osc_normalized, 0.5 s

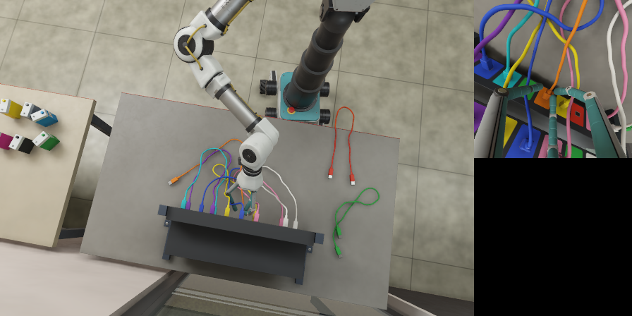R 672 -310 84, 58 -8 -81, 14 99 0, 20, tips 0 -31 201, 7 4 200, -8 4 200. Base. Camera 713 -332 1218, -20 -1 -98, -3 100 0

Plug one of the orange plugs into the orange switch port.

[-0.221, 0.041, 0.318, 0.000, 0.000, 0.000, 0.77, 0.000, 0.007, -0.003, 0.000, 0.000, 0.000, 0.011, 0.001, -0.005, 0.000, 0.000, 0.000]
